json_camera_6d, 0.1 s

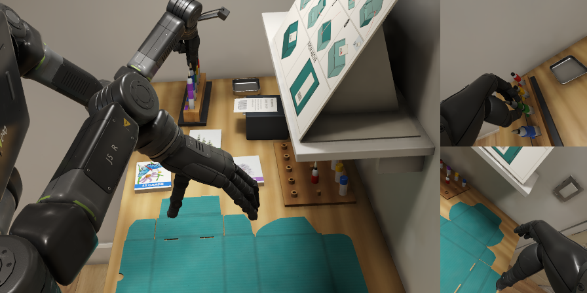R -13 93 868, 5 84 54, 99 -9 5, 96, tips 15 -12 123, 21 106 124, 4 106 125, -13 107 122, -28 104 102. L -78 -238 1622, 5 84 54, 12 53 -84, 10, tips 15 -33 124, 24 -58 125, 6 -58 125, -10 -42 59, -22 -41 54. Base. Camera 807, -5 -84 -54
{"right": {"position": [-0.013, 0.093, 0.868], "rotation": [-0.092, -0.536, 0.839, 0.994, -0.093, 0.050], "gripper": 0.096, "thumb": [0.015, -0.012, 0.123], "index": [0.021, 0.106, 0.124], "middle": [0.004, 0.106, 0.125], "ring": [-0.013, 0.107, 0.122], "little": [-0.028, 0.104, 0.102]}, "left": {"position": [-0.078, -0.238, 1.622], "rotation": [0.992, -0.103, 0.073, 0.117, 0.529, -0.840], "gripper": 0.010, "thumb": [0.015, -0.033, 0.124], "index": [0.024, -0.058, 0.125], "middle": [0.006, -0.058, 0.125], "ring": [-0.010, -0.042, 0.059], "little": [-0.022, -0.041, 0.054]}, "base": [0.000, 0.000, 0.000]}

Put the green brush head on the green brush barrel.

{"right": {"position": [-0.013, 0.093, 0.868], "rotation": [-0.092, -0.536, 0.839, 0.994, -0.093, 0.050], "gripper": 0.096, "thumb": [0.015, -0.012, 0.123], "index": [0.021, 0.106, 0.124], "middle": [0.004, 0.106, 0.125], "ring": [-0.013, 0.107, 0.122], "little": [-0.028, 0.104, 0.102]}, "left": {"position": [-0.078, -0.234, 1.625], "rotation": [0.992, -0.103, 0.074, 0.117, 0.530, -0.840], "gripper": 0.000, "thumb": [0.015, -0.039, 0.123], "index": [0.023, -0.055, 0.124], "middle": [0.006, -0.055, 0.124], "ring": [-0.010, -0.042, 0.058], "little": [-0.021, -0.040, 0.054]}, "base": [0.000, 0.000, 0.000]}
